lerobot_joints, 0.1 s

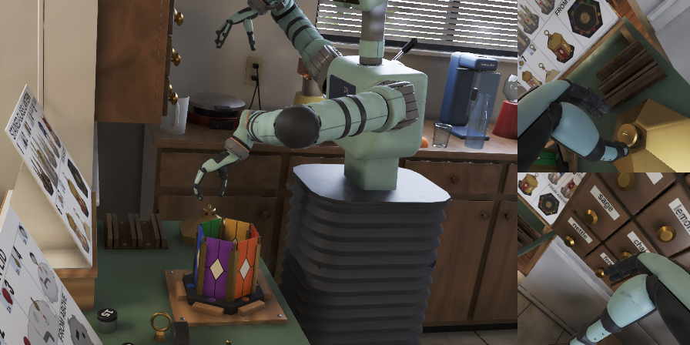R joints 129 96 -74 134 -110 106 -147, 346 -227 448, 0 0 -100, 100 0 0, 81, tips 13 -10 103, 18 89 104, 3 90 105. L joints 81 47 -85 121 77 -110 147, 448 98 118, 0 0 -100, -97 -26 0, 44, tips 13 -11 105, 18 -68 106, 3 -68 105. Torso joints 265. Base. Camera 745 1551 649, -26 -92 -30, -96 24 11
{"right_j1.pos": 128.7, "right_j2.pos": 96.4, "right_j3.pos": -74.5, "right_j4.pos": 133.6, "right_j5.pos": -110.3, "right_j6.pos": 106.4, "right_j7.pos": -146.8, "right_grip.pos": 100, "right_thumb_x.pos": 12.6, "right_thumb_y.pos": -10.4, "right_thumb_z.pos": 103.3, "right_index_x.pos": 17.8, "right_index_y.pos": 89.0, "right_index_z.pos": 104.3, "right_middle_x.pos": 3.4, "right_middle_y.pos": 89.6, "right_middle_z.pos": 105.3, "left_j1.pos": 80.9, "left_j2.pos": 46.7, "left_j3.pos": -85.3, "left_j4.pos": 121.4, "left_j5.pos": 77.0, "left_j6.pos": -109.5, "left_j7.pos": 147.2, "left_grip.pos": 54, "left_thumb_x.pos": 12.8, "left_thumb_y.pos": -11.4, "left_thumb_z.pos": 104.7, "left_index_x.pos": 18.0, "left_index_y.pos": -67.7, "left_index_z.pos": 105.7, "left_middle_x.pos": 3.3, "left_middle_y.pos": -67.7, "left_middle_z.pos": 105.3, "t1.pos": 265.4, "forward.pos": 0.0, "left.pos": 0.0, "turn_left.pos": 0.0}

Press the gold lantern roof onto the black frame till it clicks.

{"right_j1.pos": 128.7, "right_j2.pos": 96.4, "right_j3.pos": -74.5, "right_j4.pos": 133.6, "right_j5.pos": -110.3, "right_j6.pos": 106.4, "right_j7.pos": -146.8, "right_grip.pos": 100, "right_thumb_x.pos": 12.6, "right_thumb_y.pos": -10.3, "right_thumb_z.pos": 103.3, "right_index_x.pos": 17.8, "right_index_y.pos": 89.0, "right_index_z.pos": 104.3, "right_middle_x.pos": 3.4, "right_middle_y.pos": 89.6, "right_middle_z.pos": 105.3, "left_j1.pos": 81.0, "left_j2.pos": 46.8, "left_j3.pos": -85.3, "left_j4.pos": 121.4, "left_j5.pos": 77.0, "left_j6.pos": -109.5, "left_j7.pos": 147.2, "left_grip.pos": 55, "left_thumb_x.pos": 12.9, "left_thumb_y.pos": -11.2, "left_thumb_z.pos": 104.7, "left_index_x.pos": 17.9, "left_index_y.pos": -68.2, "left_index_z.pos": 105.2, "left_middle_x.pos": 3.3, "left_middle_y.pos": -67.7, "left_middle_z.pos": 105.7, "t1.pos": 265.5, "forward.pos": 0.0, "left.pos": -0.1, "turn_left.pos": 0.0}
